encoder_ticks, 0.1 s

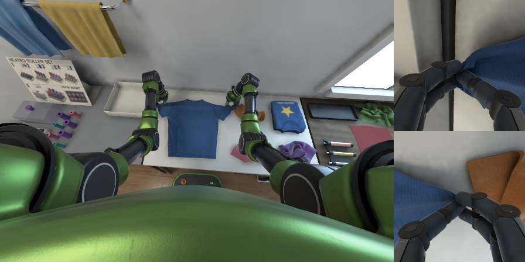R joints 3 27 73 33 -104 88, 625 -213 833, 0 -13 -99, 10 -99 13, 0, tips 0 -4 146, 12 5 147, -12 5 148. L joints 6 27 74 17 -105 84, 621 298 833, 0 39 -92, -8 -92 -39, 0, tips 0 5 146, 12 -6 148, -12 -7 148. Torso joints 617. Base. Head 3 66. Camera 95 3 1600, 40 2 -91, 5 -100 0
2087,2358,2877,2424,868,3051,0,0,-4,146,12,5,147,-12,5,148,2113,2354,2886,2240,856,3004,0,0,5,146,12,-6,148,-12,-7,148,617,0,0,2048,2080,2798

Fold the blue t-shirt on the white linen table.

2092,2359,2863,2414,875,3039,0,0,22,130,12,-14,136,-12,-18,135,2115,2355,2876,2230,864,2997,0,0,-23,129,12,17,135,-12,16,136,617,0,0,2048,2080,2798
